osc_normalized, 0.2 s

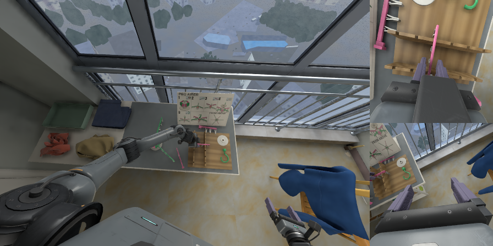R 257 -447 308, 68 4 -74, 3 -100 -3, 94. L 453 14 82, 13 -39 -91, -95 -32 0, 28. Base. Head 22 67. Camera 214 22 1007, 36 15 -92, 37 -93 0

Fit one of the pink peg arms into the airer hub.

[0.000, 0.000, 0.000, 0.000, 0.000, 0.000, -1.00, 0.001, 0.000, -0.039, 0.000, 0.000, 0.000, 0.41, 0.000, 0.000, 0.000, 0.000, 0.000]
